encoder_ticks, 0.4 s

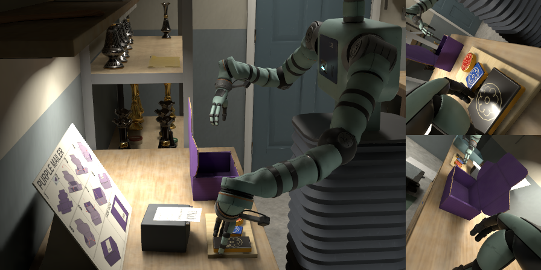R joints 16 50 -14 117 93 -86 3, 400 -228 939, 0 0 -100, 53 85 0, 55, tips 13 5 105, 18 73 105, 3 73 105. L joints 29 44 1 46 114 -107 -88, 465 457 825, 24 -1 -97, 4 100 0, 70, tips 13 2 105, 18 -80 105, 4 -81 105. Torso joints 317. Base. Camera 578 1565 1452, -6 -95 -30, -100 7 0
2225,2615,1884,3384,3112,1066,2079,55,13,5,105,18,73,105,3,73,105,2379,2549,2059,2574,3341,832,1048,70,13,2,105,18,-80,105,4,-81,105,317,0,0,2048

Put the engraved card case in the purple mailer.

2225,2615,1883,3384,3111,1065,2079,56,13,5,105,18,74,105,3,74,105,2380,2548,2059,2573,3340,834,1047,54,13,-6,105,18,-72,105,4,-71,105,317,0,0,2048
